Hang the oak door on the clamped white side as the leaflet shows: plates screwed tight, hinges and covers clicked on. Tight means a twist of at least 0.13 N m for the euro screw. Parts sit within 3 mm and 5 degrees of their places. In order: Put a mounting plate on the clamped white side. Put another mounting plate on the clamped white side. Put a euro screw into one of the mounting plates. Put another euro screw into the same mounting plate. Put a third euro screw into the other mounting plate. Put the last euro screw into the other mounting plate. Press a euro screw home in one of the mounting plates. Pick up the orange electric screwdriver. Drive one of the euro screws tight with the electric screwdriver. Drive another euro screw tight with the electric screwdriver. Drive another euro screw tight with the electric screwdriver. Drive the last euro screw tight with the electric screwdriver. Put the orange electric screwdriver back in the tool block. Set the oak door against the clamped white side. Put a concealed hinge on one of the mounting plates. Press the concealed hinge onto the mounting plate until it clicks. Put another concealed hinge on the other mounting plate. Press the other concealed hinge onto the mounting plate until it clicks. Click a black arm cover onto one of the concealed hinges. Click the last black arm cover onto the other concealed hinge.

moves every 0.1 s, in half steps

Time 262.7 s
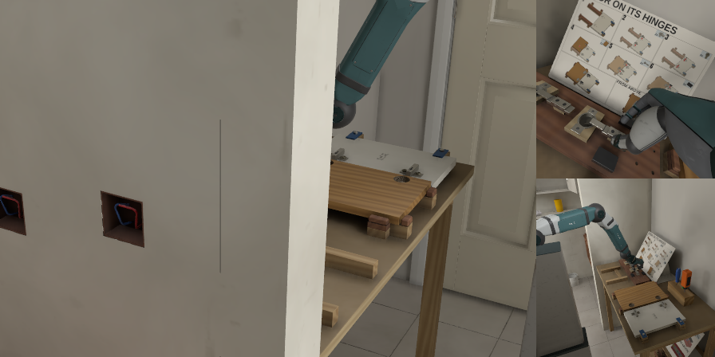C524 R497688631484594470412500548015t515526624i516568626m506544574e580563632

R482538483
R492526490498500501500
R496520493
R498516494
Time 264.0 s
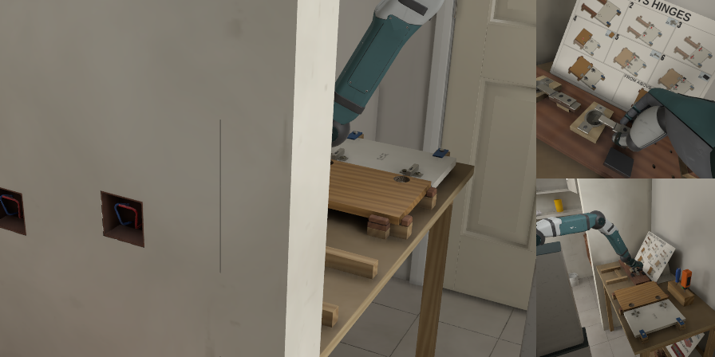C524 R495694629483594469413500548008t515531624i516563626m506544574e579572631

Rt500504500i500494500
Rt500499500i500496500
Rt500507498i501493498m500500499
Rt501514495i502487495m500500497
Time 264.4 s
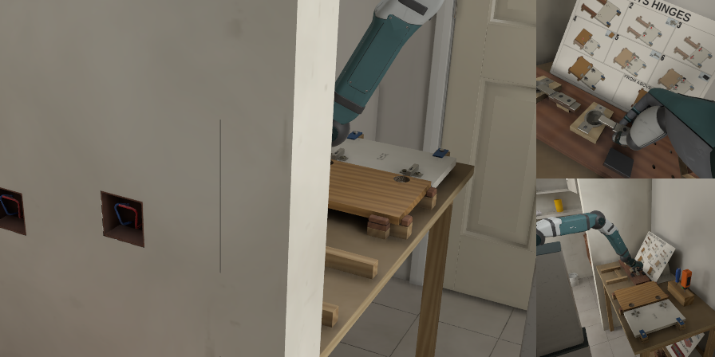C524 R495694629483594469413500548006t515531625i515560626m506544574e579572631

R500498500t502520493i503483493
R500492500m500500497
R500484500t502519494i503482493m500500497
R500480500m500500497
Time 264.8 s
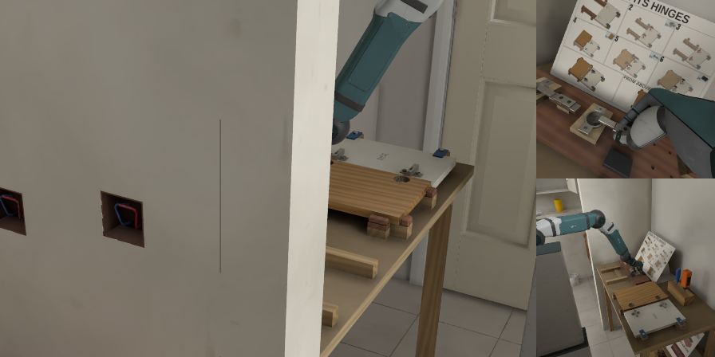C524 R495693629483594469413500548003t515533624i516560625m507544571e579571631

R500478500m500500497
R501464502
R501452508502500499500m500500497
R502454527506498498500
